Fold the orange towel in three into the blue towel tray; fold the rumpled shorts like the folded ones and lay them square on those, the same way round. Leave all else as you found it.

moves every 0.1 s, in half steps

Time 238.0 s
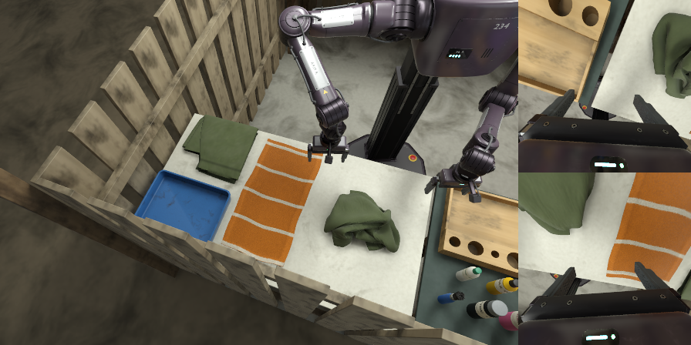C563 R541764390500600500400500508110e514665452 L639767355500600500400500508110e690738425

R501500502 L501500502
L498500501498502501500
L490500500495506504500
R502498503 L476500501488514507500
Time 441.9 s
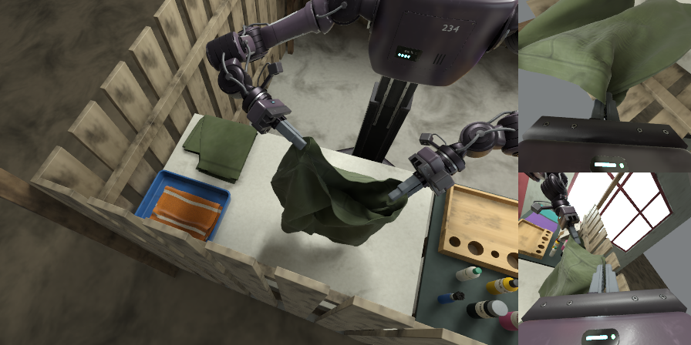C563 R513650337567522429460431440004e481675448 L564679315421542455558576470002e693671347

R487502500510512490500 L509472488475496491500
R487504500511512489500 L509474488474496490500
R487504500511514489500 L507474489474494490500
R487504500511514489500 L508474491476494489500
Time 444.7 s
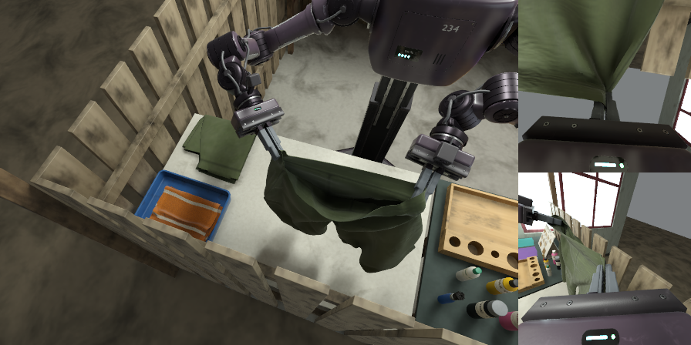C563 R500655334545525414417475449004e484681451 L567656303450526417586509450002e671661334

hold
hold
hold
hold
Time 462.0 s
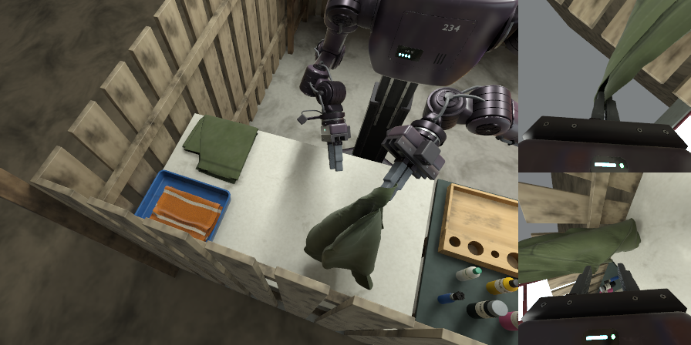C563 R539709352504556417488582555048e548714473 L547644303438517424570556456002e662665334

hold
hold
hold
L501498504
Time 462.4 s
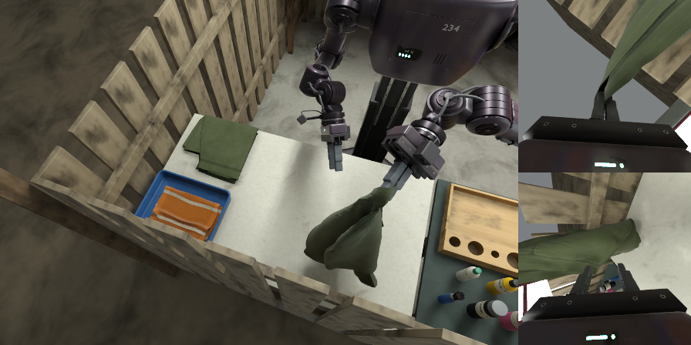C563 R539709352505556417488582555048e548714473 L547644303438517424570556456002e662665334

R501500502
L501498504
hold
hold
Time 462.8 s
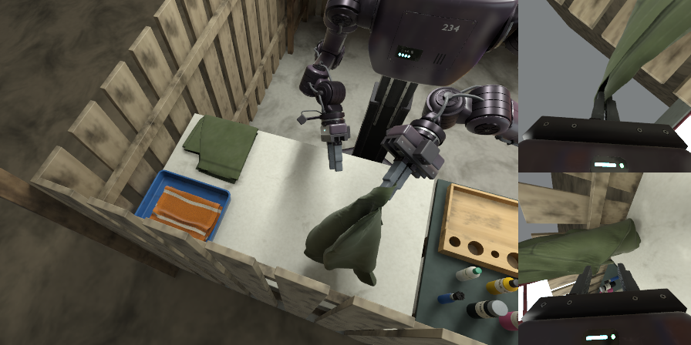C563 R539709351505556417488582555048e548714473 L547643303438517424570556456002e662665334

hold
hold
hold
hold
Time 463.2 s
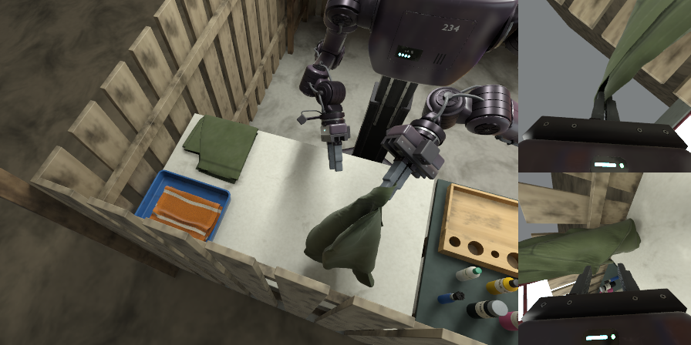C563 R539709351505556417488582555048e548714473 L547643303438517424570556456002e662665334

hold
hold
hold
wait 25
L500498500 B498500500
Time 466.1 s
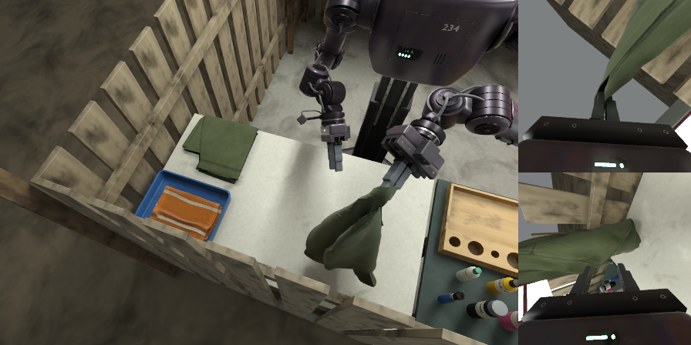C563 R539709351505556417488582555048e548714473 L547643303438517424570556456002e662665334

L499498496 B496499500
L498498494 B494499500
L498498491 B492500500
L497498487 B491500500
